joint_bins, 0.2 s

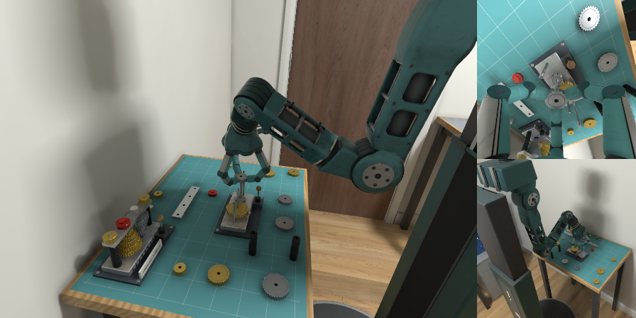R joints 2 0 122 -35 -98 -131, 387 -71 94, 0 0 -100, -46 89 0, 28, tips 0 -23 135, 20 11 135, -19 11 135. Torso joints 723. Base. Camera 287 497 461, 16 -87 -47, -98 -20 3

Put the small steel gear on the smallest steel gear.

128 127 125 128 131 130 23 128 128 128 128 128 127 128 128 128 128 128 128 128
